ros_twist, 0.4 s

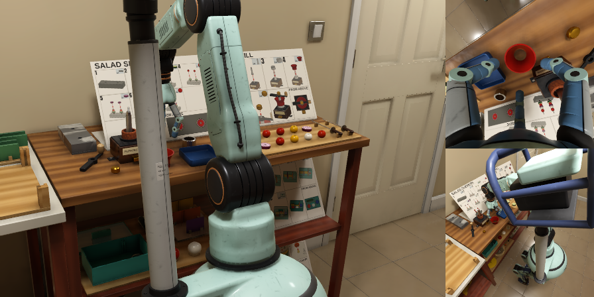R 437 -23 116, 1 -1 -100, 85 53 0, 78, tips 0 -47 147, 41 24 147, -41 24 147. Base. Camera -824 517 600, 80 -48 -37, -50 -86 4

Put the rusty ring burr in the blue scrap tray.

twist: {linear: {x: 0.098, y: 0.051, z: 0.173}, angular: {x: 0.00, y: 0.01, z: 0.32}}
gripper: {position: 0.061}
thumb: {thumb_x: 0.000, thumb_y: 0.011, thumb_z: -0.001}
index: {index_x: -0.011, index_y: -0.007, index_z: -0.001}
middle: {middle_x: 0.014, middle_y: -0.007, middle_z: -0.001}
cmd_vel: {linear: {x: 0.000, y: 0.000}, angular: {z: 0.000}}
